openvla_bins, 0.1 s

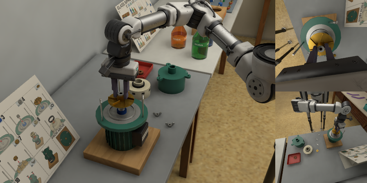R -56 8 1039, 0 82 57, -96 -16 22, 25. Base. Camera 845, -1 -82 -57

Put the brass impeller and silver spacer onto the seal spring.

128 130 128 129 116 118 0 128 128 128
